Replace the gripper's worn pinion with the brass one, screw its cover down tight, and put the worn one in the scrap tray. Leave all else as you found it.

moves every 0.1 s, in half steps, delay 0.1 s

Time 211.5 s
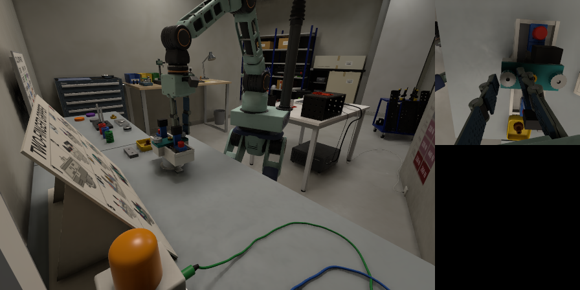C522 R474555413500600500463500407035e524446476

R500500500500394500500
R500500500500394500500e476502516
R500500500500396500500
R498500500500394500500
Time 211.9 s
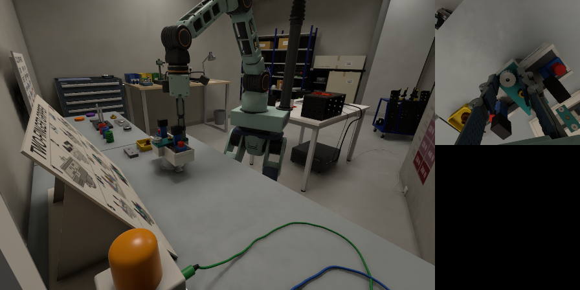C522 R475555413500600500531500405035e521446478

R500500500500394500500
R500500500502396500500
R500500500502396500500
R500500500500394500500
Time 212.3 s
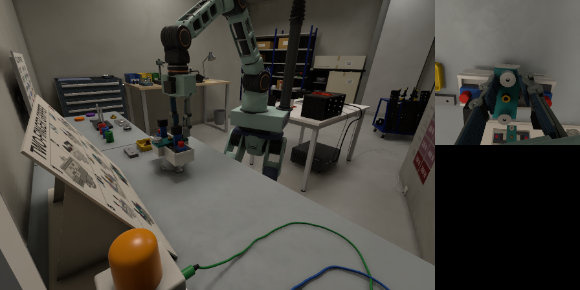C522 R474555413500600500589500455035e517447481

R500500500500396498500
R502500500500394500500
R500502500500396500500
R500500502500396500500
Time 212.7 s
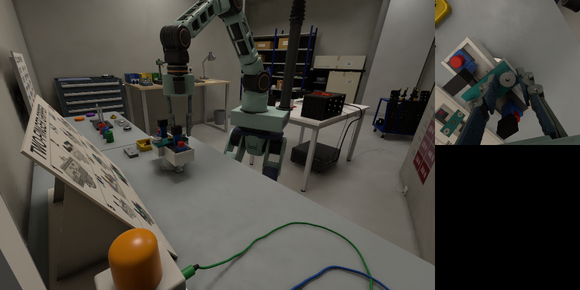C522 R475555413500600500591500542035e512448484

R500500500500394500500e475508518
R500500500500394500500
R500500500500396500500
R500500500500396500500
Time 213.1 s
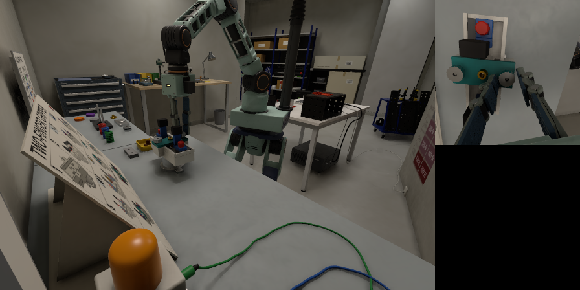C522 R474555413500600500542500591035e508449487

R500500500500394500500
R500500500500392498500
R500500500500402500500
R500502500500440500500
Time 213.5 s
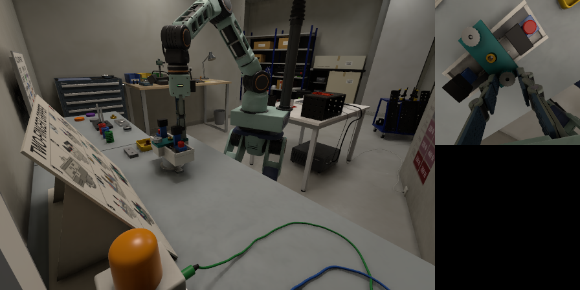C522 R474554413500600500456500590035e502452491

hold
hold
R500500500500500500465
hold
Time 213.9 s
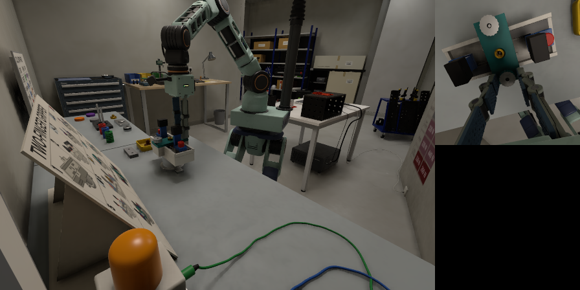C522 R474555413500600500441500581035e501452491

hold
hold
hold
hold
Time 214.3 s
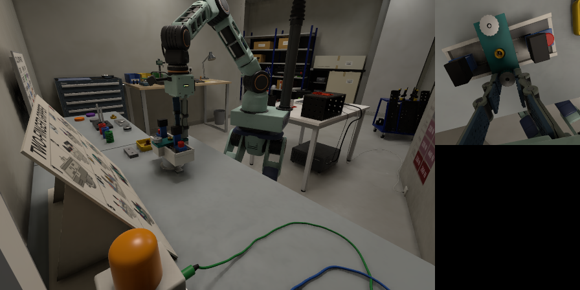C522 R474555413500600500441500581025e501452491

hold
hold
R500500500500544500500
R500500500500586500500
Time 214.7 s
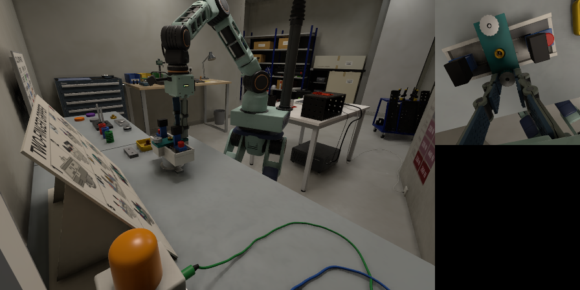C522 R474555413500600500444500583025e501452491

R500500500500600500500
R500500500500602500500
R500500500500602500500
R500500500500602500500
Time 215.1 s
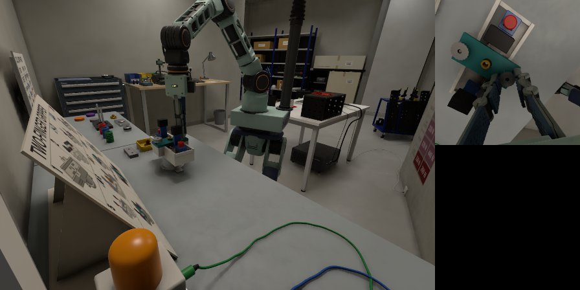C522 R474555413500600500525500597025e508450487

R500500500500604500500
R500500502500602500500
R500500502500602500500e515496490
R500500502502602500500
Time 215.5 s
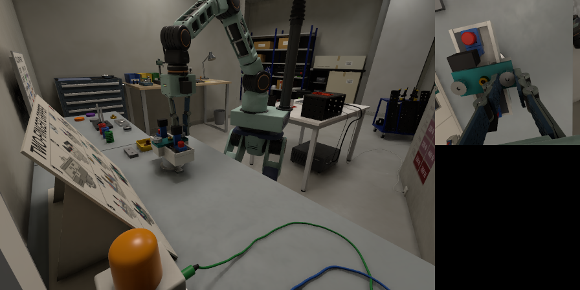C522 R474555413500600499581500559025e511448485

R500500502502600500500
R500500502502602500500
R500500502502602500500
R500500502500602500500
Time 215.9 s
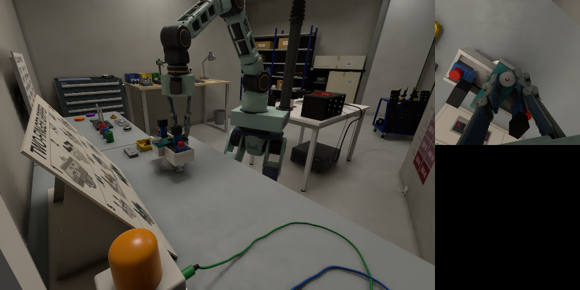C522 R474555413500600500599500487025e515447482

R500500502500602500500
R500500502500598500500
R500498502500574500500
R502498502500550500500
